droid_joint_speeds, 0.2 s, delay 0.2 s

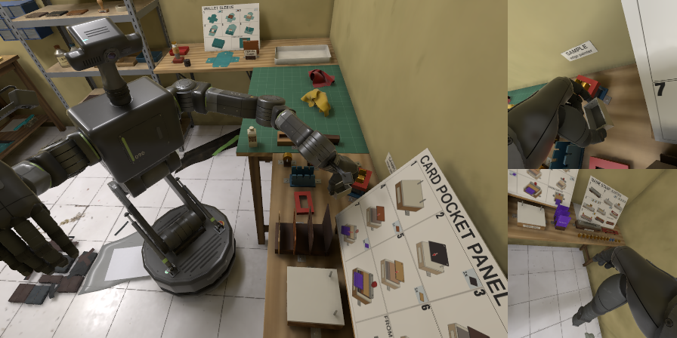R joints 123 54 -58 97 -95 113 -140, 454 -301 374, 0 0 -100, 100 0 0, 96, tips 15 -12 123, 21 106 124, 4 106 125, -13 107 122, -28 104 102. L joints 93 26 -71 59 39 -105 90, 673 308 94, 1 1 -100, -36 -93 -1, 33, tips 15 -14 124, 15 -79 125, 6 -44 67, -10 -41 59, -21 -39 54. Torso joints 196. Base. Camera 854 -226 710, -51 49 -71, 73 67 -7

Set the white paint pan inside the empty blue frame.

[0.00, 0.00, 0.00, 0.00, 0.00, 0.00, 0.00, 0.00, 0.000, 0.000, 0.000, 0.000, 0.000, 0.000, 0.000, 0.000, 0.000, 0.000, 0.000, 0.000, 0.000, 0.000, 0.000, -0.24, 0.70, 0.19, 1.22, 0.21, 0.04, -0.19, 0.81, 0.000, 0.000, 0.000, 0.000, 0.000, 0.000, 0.000, -0.005, -0.007, -0.005, -0.004, -0.002, -0.002, -0.005, -0.004, 0.000, 0.000, 0.000, 0.00]
